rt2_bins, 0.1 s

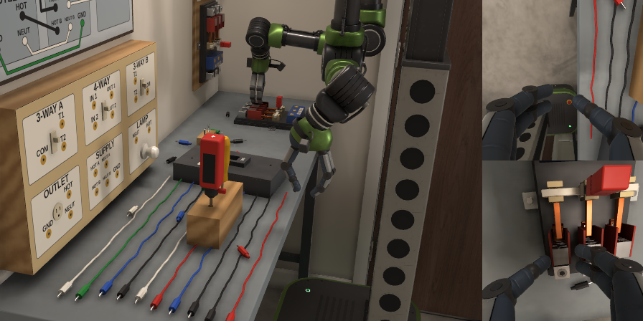R 390 -242 914, 0 9 -100, -2 100 9, 30, tips 0 -24 146, 12 24 147, -12 23 147. L 109 510 952, 0 5 -100, 99 -13 -1, 25, tips 0 21 146, 12 -20 147, -12 -21 147. Base. Camera -34 1703 1492, 22 -90 -38, -97 -25 4

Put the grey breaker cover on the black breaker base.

0 128 128 130 128 128 128 196 128 128 128 128 128 128 128 128 128 128 128 128 128 128 128 204 128 128 128 128 128 128 128 128 128 128 128 128
